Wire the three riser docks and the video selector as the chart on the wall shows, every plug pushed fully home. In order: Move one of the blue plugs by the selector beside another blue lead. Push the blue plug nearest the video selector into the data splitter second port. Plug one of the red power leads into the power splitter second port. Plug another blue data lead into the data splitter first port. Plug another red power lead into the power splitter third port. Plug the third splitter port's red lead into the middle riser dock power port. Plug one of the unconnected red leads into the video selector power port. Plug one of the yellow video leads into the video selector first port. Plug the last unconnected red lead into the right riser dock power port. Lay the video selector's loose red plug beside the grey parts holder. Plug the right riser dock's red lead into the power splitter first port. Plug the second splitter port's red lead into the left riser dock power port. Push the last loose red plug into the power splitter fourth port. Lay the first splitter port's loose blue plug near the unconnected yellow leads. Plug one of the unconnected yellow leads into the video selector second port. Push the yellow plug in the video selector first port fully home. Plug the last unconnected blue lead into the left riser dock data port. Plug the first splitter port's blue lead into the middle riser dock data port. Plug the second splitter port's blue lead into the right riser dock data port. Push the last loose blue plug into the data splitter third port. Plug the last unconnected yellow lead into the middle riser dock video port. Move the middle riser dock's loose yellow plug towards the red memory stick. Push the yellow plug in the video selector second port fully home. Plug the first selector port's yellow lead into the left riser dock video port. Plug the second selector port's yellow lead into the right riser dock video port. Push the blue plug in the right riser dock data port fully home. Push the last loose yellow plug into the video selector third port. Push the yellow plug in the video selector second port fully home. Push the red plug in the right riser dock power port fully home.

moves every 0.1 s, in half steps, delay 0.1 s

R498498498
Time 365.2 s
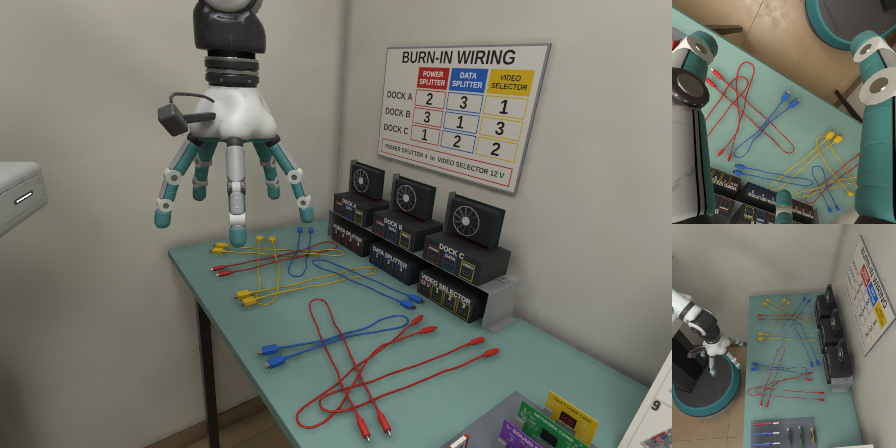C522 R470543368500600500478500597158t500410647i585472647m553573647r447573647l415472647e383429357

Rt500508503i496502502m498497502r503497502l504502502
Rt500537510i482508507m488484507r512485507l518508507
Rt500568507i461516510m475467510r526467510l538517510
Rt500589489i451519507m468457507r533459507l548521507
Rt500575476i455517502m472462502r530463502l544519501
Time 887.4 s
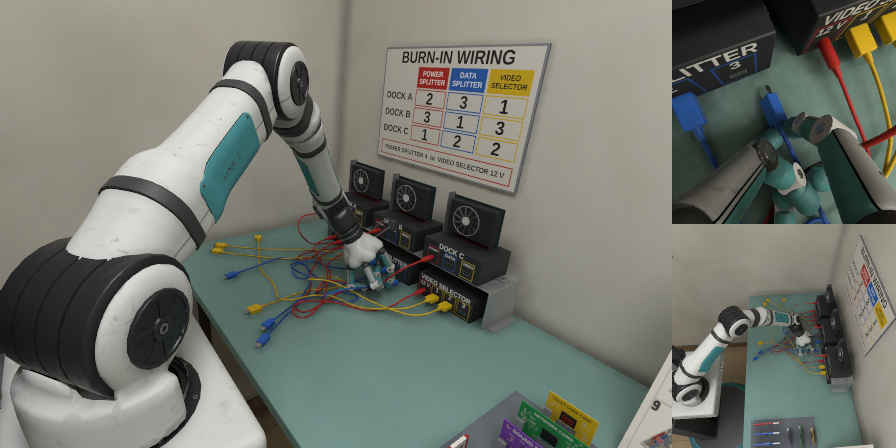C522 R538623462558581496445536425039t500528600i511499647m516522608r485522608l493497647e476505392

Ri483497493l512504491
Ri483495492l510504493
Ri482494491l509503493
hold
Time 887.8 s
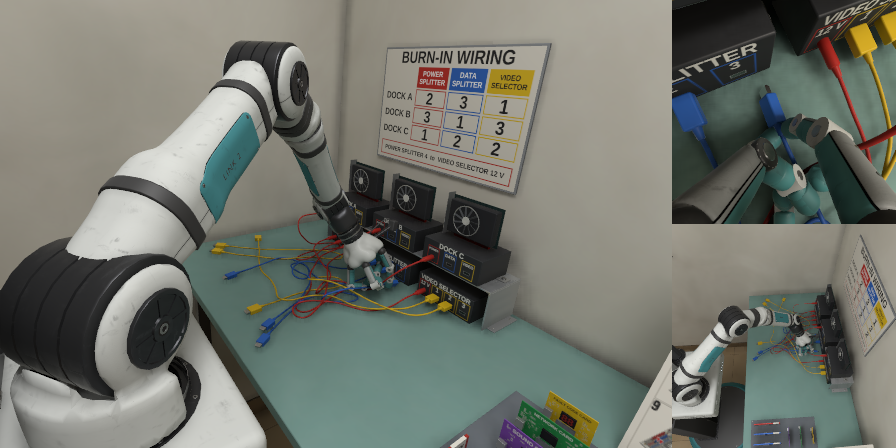C522 R538623462558581496445536425039t500528600i508497647m516522608r485522608l491496648e476505392

hold
hold
R498492496
R498486496
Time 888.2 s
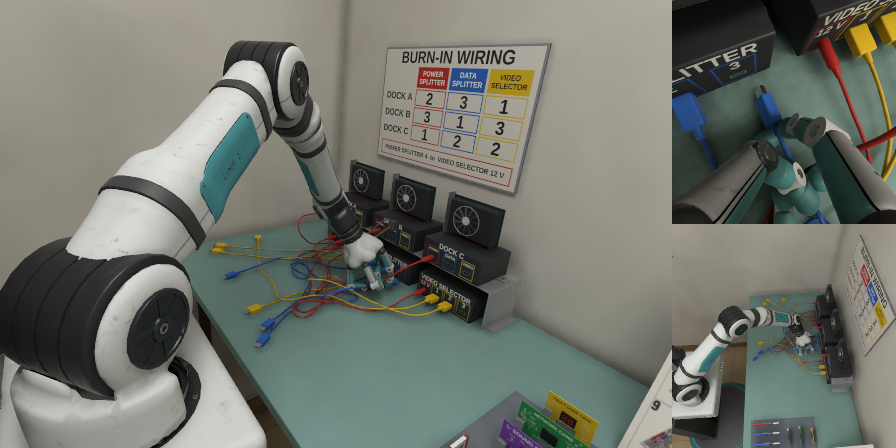C522 R538623462558581496445536425039t500528600i506496646m516522608r485522608l489496648e476505392

R496480494
R496478494
R496484496
R498494496i506507501l506500497
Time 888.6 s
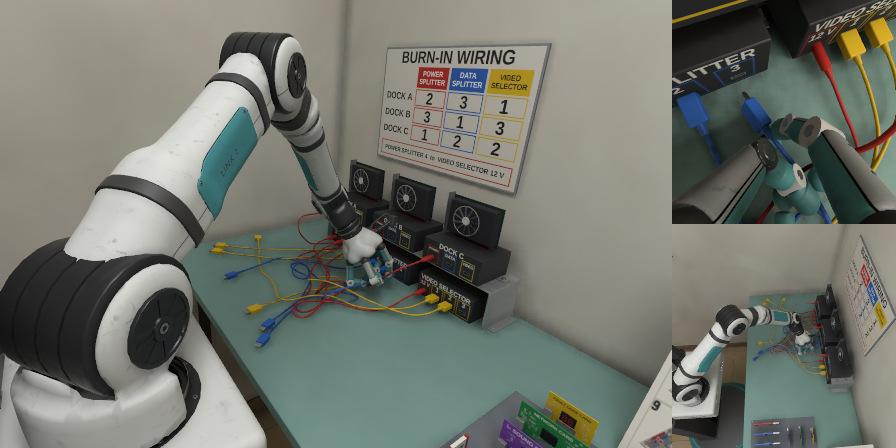C522 R537619462558581496445536425039t500528600i500492643m516522608r484522608l491499646e475502390

Ri512512503l508498497
Ri515511504l510496497
Ri503504501l503498499
Ri496497499l498501501
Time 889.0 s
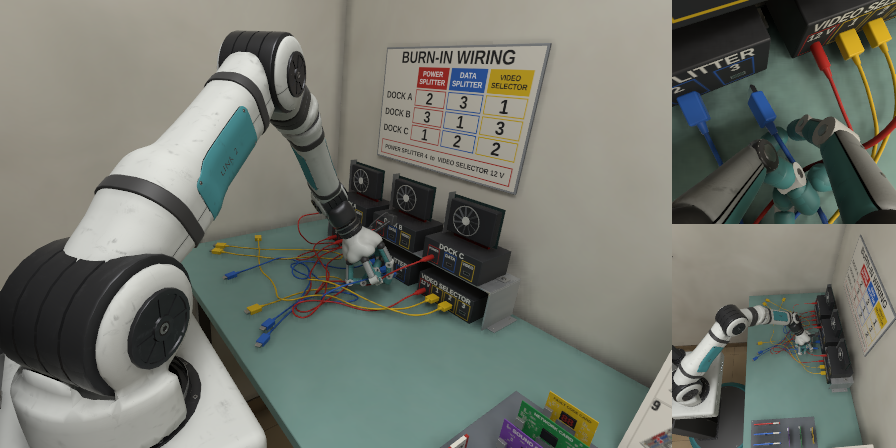C522 R537619462558581496445536425039t500528600i513503647m516522608r484522608l499497644e475502390

Ri493495499
Ri495496499l497501501
hold
hold
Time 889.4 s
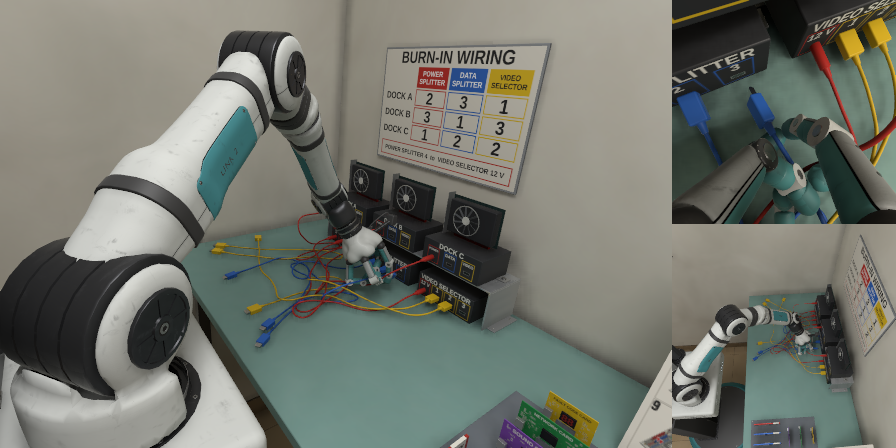C522 R537619462558581496445536425039t500528600i508498646m516522608r484522608l493498646e475502390

hold
hold
R500500498506502506500
R500504496511504513500
R500506494513506515500t500500499
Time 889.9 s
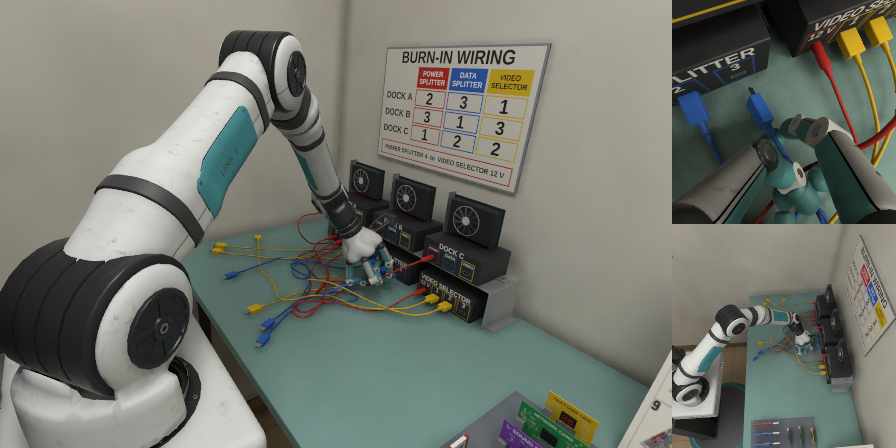C522 R537620462556583498443537427039t500528600i508498646m516522608r484522608l493498646e476501389

R498506496513506515500
R498506496513504517500
R498506496513504515500t500500501
R500502496509502509500
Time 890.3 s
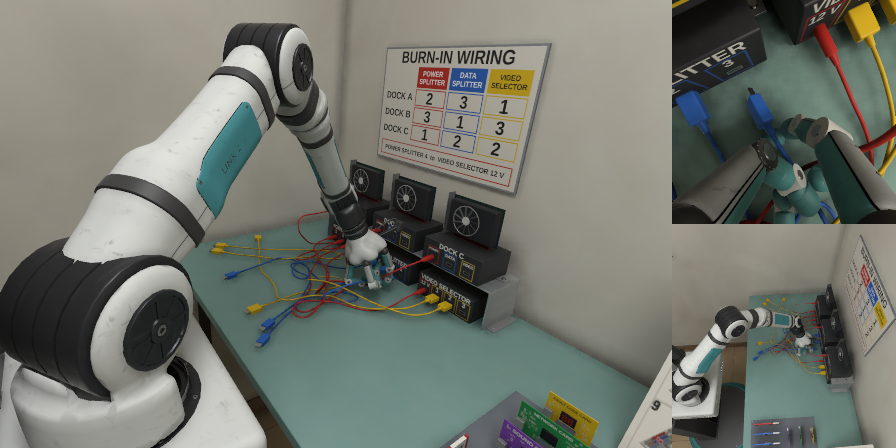C522 R536622461546589505436536433039t500528599i508498646m516522608r484522608l493498646e478499387

hold
hold
hold
Rt500500499i505498501l494498501
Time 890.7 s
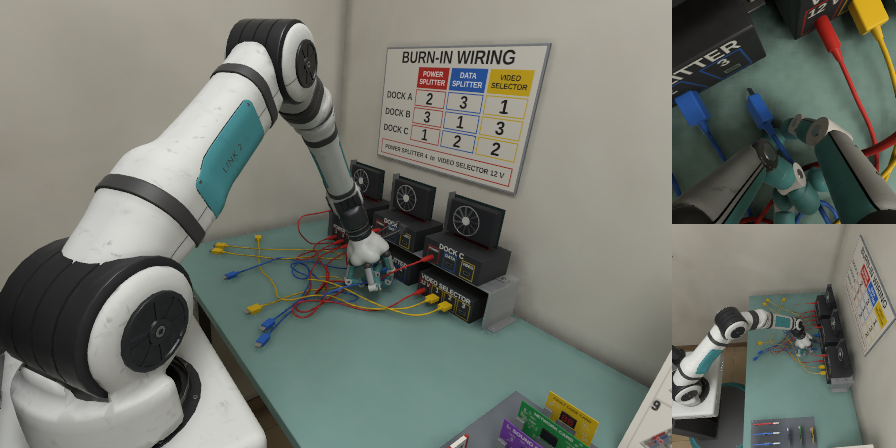C522 R536622461543590507434536434039t500528600i508498646m516522608r484522608l493498646e479499386

hold
Ri505498501
Ri505498500l494498500
Rt500500501i506498500l494498500
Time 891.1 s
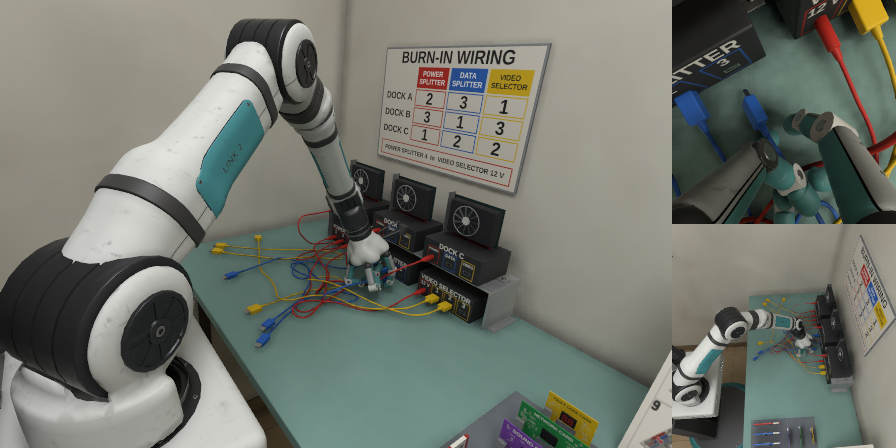C522 R536622461543590507434536434039t500528599i513496647m516522608r484522608l487496646e479499386

Ri505498500
Ri503499500
hold
hold
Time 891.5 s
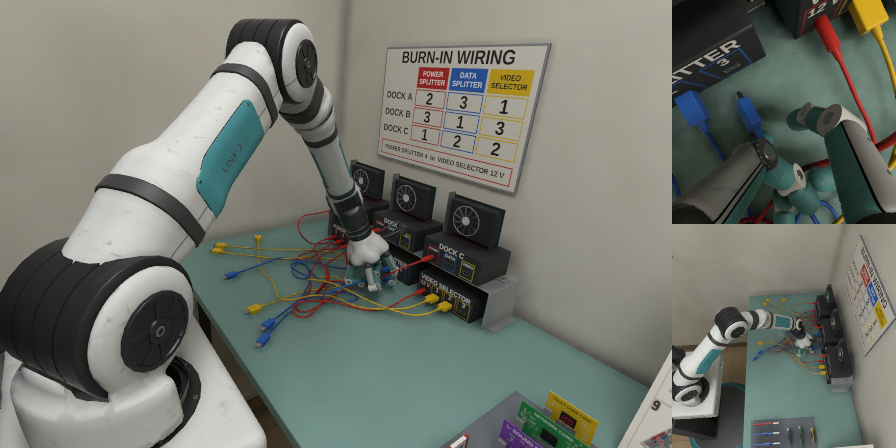C522 R536622461543590507434536434039t500528600i517495647m516522608r484522608l482494647e479499386

Rt500500499
R500500498
R500506498
R498506500
R494502506t500500501
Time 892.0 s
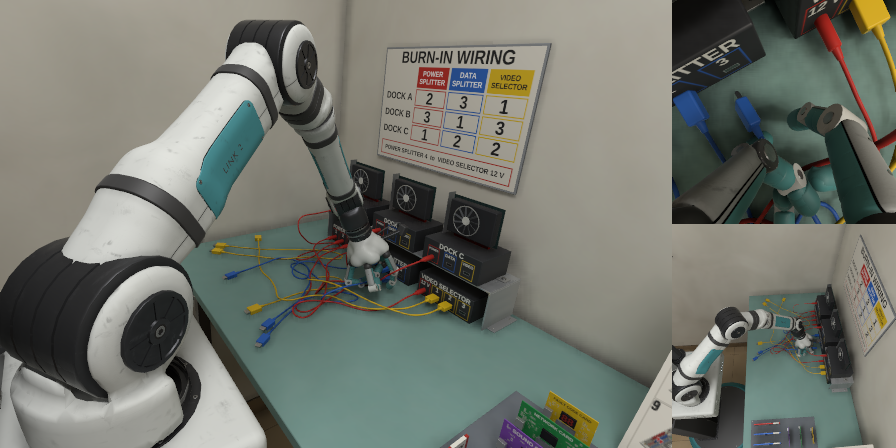C522 R536623461543590506434536434039t500528599i517495647m516522608r484522608l483494646e479499387

R491498511
R489498511l499500501
R493496509l498500501
R498492504l499500501
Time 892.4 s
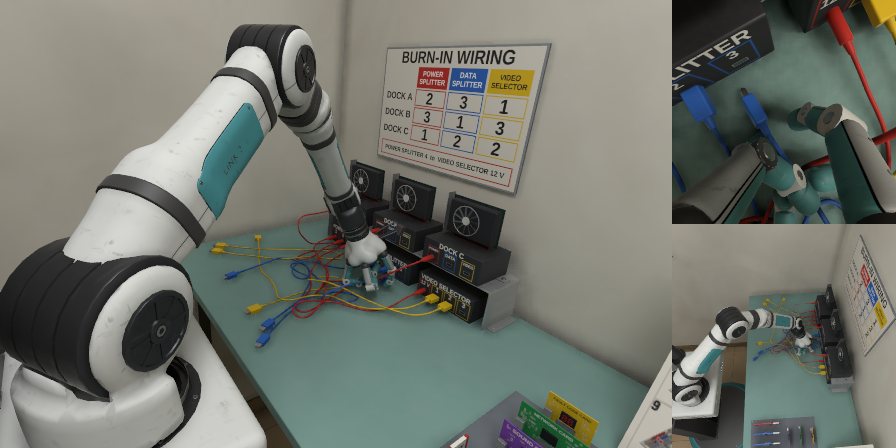C522 R534624464543590507434536434039t500528600i517495647m516522608r485522608l483494646e478501388

R500490502t500500499
hold
hold
Rl501500499
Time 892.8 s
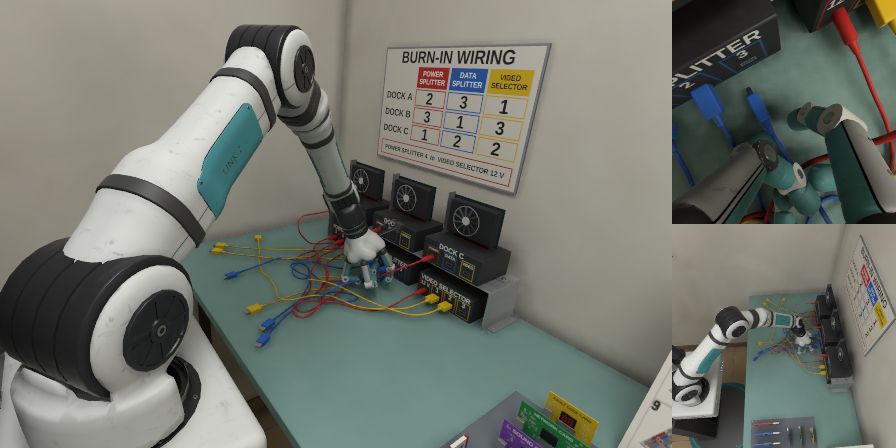C522 R534622465543590507434536434039t500528600i517495647m516522608r485522608l482494647e478500388

Rt500500501
hold
R502496500508504501500
R504494506521508506500
